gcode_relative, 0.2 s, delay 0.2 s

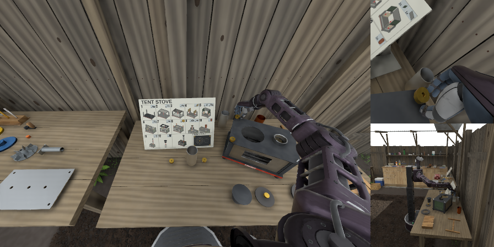R 583 -425 898, -1 1 -100, 98 19 0, 25, tips 13 20 104, 18 58 105, 3 58 105, -10 57 102, -24 59 92. Base. Head -12 46. Camera 130 -20 1374, 68 -14 -72, -20 -98 0

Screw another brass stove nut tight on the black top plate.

G91 G1 X-11.7 Y18.7 Z0.5 A0.0 B0.0 C0.0 S24.2
M100 (thumb) 1.0 0.9 0.2
M100 (base) 0.0 0.0 0.1
